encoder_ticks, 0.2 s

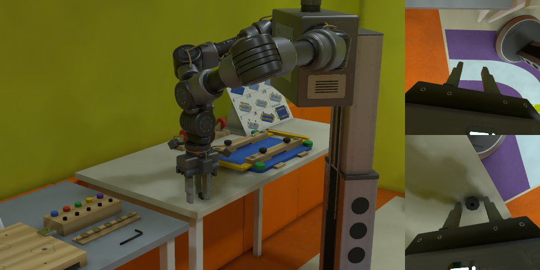R joints 78 -10 -121 86 -60 -10 -15, 400 33 20, 0 0 -100, -37 93 0, 50. L joints 97 50 -122 113 -64 -6 -88, 450 361 143, 0 0 -100, -85 -53 0, 43. Torso joints 852. Base. Camera 602 1794 727, -11 -96 -28, -99 12 0
2931,1933,671,3024,1362,1933,1873,50,3156,2616,656,3329,1325,1983,1045,43,852,0,0,2048

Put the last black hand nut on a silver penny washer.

2927,1933,669,3020,1365,1930,1870,50,3156,2616,656,3328,1325,1983,1044,43,852,0,0,2048
